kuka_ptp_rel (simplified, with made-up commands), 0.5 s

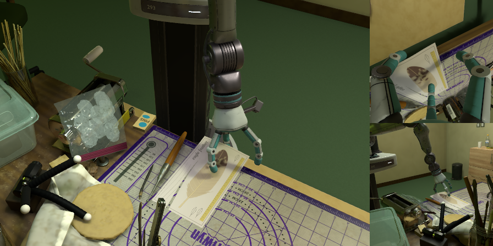R joints -31 66 99 -8 11, 453 241 18, 33 20 -92, 87 31 38, 95, tips 0 -55 123, 47 27 123, -47 27 123. Torso joints 641. Camera 988 254 618, -71 -16 -68, -22 98 0

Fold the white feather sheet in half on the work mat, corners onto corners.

PTP_REL {A1 0.22, A2 -4.15, A3 2.88, A4 1.74, A5 -0.16}
GRIP(59.9)
SET_thumb({thumb_x 0.0, thumb_y 10.4, thumb_z 0.0})
SET_index({index_x -16.8, index_y -9.7, index_z -0.1})
SET_middle({middle_x 16.8, middle_y -9.7, middle_z -0.1})
